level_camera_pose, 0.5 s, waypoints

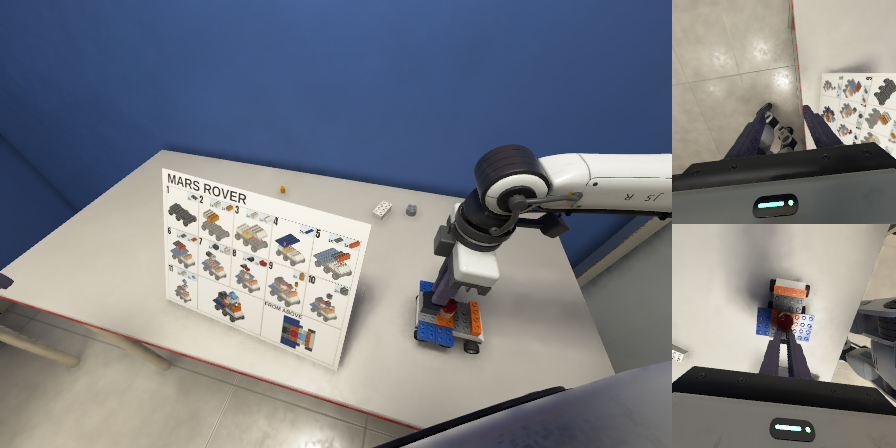R 192 438 235, 0 100 0, -25 0 -97, 13. L -393 255 115, 0 100 0, 26 0 97, 70. Base. Head -15 47. Camera 563, 0 73 68, 100 0 0
R548610309500600500475500403013 L402564279500600500526500597070 B500500500 E500500

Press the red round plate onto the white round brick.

R548613309500600500475500403013 E501500
